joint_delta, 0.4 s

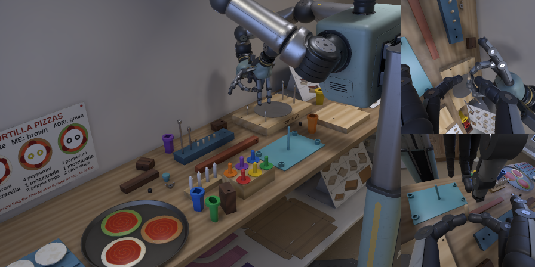R joints 93 8 -122 51 -70 76 67, 533 -13 231, -60 56 -58, 50 82 27, 2, tips 0 -12 129, 23 84 143, 0 8 131, -23 82 143. L joints 120 12 -117 127 -61 -23 3, 503 5 274, 56 -14 -82, 77 -29 57, 22, tips 0 21 145, 23 -102 129, 0 -18 147, -23 -102 129. Torso joints 870. Base. Camera -554 1312 949, 64 -60 -47, -71 -70 -8

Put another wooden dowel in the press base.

R495489515492499491509498t500503499i500505497m500497499r500507496 L500501500500501500499500t500499500i500500500m500499500r500500500 B500500500
